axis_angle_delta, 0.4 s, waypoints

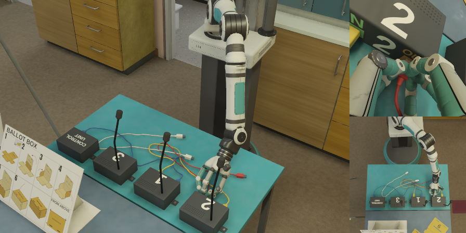R 730 313 818, 81 -5 -58, -25 -93 -26, 6, tips 0 -9 140, 5 -1 138, 5 8 140, -3 14 142, -10 -12 142. Base. Camera 1690 800 2053, -65 -42 -63, -54 84 -1

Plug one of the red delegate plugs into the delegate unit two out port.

position: 1.3 -0.1 0.0; rotation: 0.62 -0.52 -0.59 0.6; gripper: 1.5; thumb: 0.0 1.7 -1.3; index: -2.1 0.6 -1.9; middle: -1.7 -2.4 -2.4; ring: 1.4 -3.0 -2.7; little: 2.8 2.1 -2.7
